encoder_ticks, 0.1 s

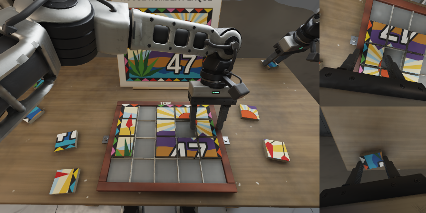R joints 87 41 -103 26 -68 66 -33, 621 -482 22, 31 8 -95, -24 97 0, 51. L joints 94 -14 -106 68 -55 82 73, 318 -136 34, -42 1 -91, 3 100 0, 66. Torso joints 383. Base. Head -1 53. Camera 114 -1 388, 61 -1 -80, -2 -100 0
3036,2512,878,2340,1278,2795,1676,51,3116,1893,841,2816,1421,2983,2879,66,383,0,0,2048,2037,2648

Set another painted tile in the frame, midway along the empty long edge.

3045,2521,876,2358,1274,2798,1678,46,3123,1895,845,2820,1425,2987,2882,66,383,0,0,2048,2037,2648
